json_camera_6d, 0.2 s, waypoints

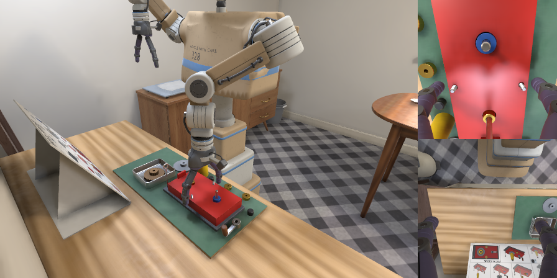R -251 -312 989, 1 88 47, 68 34 -65, 126, tips 0 -74 146, 0 74 147. L -17 149 724, 1 89 46, -70 33 -63, 118, tips 0 67 146, 0 -67 147. Base. Camera 522, 0 -88 -47
{"right": {"position": [-0.251, -0.312, 0.989], "rotation": [0.731, -0.324, 0.601, 0.683, 0.339, -0.647], "gripper": 0.126, "thumb": [0.000, -0.074, 0.146], "index": [0.000, 0.074, 0.147]}, "left": {"position": [-0.017, 0.149, 0.724], "rotation": [0.710, 0.322, -0.626, -0.704, 0.334, -0.626], "gripper": 0.118, "thumb": [0.000, 0.067, 0.146], "index": [0.000, -0.067, 0.147]}, "base": [0.000, 0.000, 0.000]}

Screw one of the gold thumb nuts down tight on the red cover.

{"right": {"position": [-0.251, -0.313, 0.990], "rotation": [0.731, -0.324, 0.601, 0.683, 0.338, -0.648], "gripper": 0.126, "thumb": [0.000, -0.074, 0.146], "index": [0.000, 0.074, 0.147]}, "left": {"position": [-0.017, 0.131, 0.716], "rotation": [0.710, 0.323, -0.626, -0.705, 0.335, -0.626], "gripper": 0.117, "thumb": [0.000, 0.068, 0.146], "index": [0.000, -0.067, 0.147]}, "base": [0.000, 0.000, 0.000]}
